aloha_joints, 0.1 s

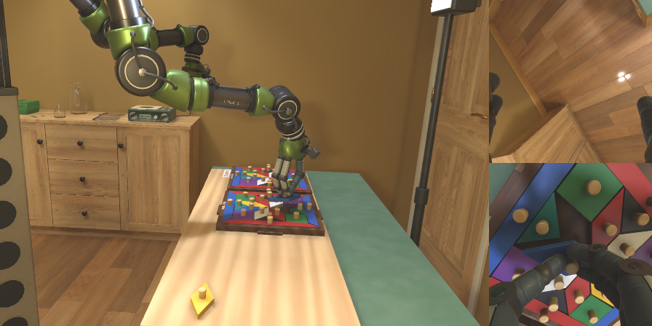R joints 27 5 80 16 -55 150, 490 -404 81, -12 1 -99, -99 3 12, 3, tips 0 -12 145, 12 5 145, -12 12 147. L joints 0 37 61 0 -110 0, 728 220 255, 48 0 -88, -88 0 -48, 126, tips 0 75 145, 12 -74 147, -12 -74 147. Torso joints 831. Base. Camera -350 -1049 427, 70 67 -25, 70 -71 4
[0.000, 0.643, 1.071, 0.000, -1.912, 0.000, 1.00, 0.000, 0.075, 0.145, 0.012, -0.074, 0.147, -0.012, -0.074, 0.147, 0.465, 0.082, 1.395, 0.287, -0.959, 2.609, 0.03, 0.000, -0.012, 0.145, 0.012, 0.005, 0.145, -0.012, 0.012, 0.147, 0.831, 0.000, 0.000, 0.000]

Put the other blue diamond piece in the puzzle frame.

[0.000, 0.641, 1.076, 0.000, -1.914, 0.000, 1.00, 0.000, 0.075, 0.145, 0.012, -0.074, 0.147, -0.012, -0.074, 0.147, 0.431, 0.112, 1.323, 0.223, -0.876, 2.740, 0.00, 0.000, -0.008, 0.144, 0.012, 0.006, 0.145, -0.012, 0.006, 0.145, 0.831, 0.000, 0.000, 0.000]
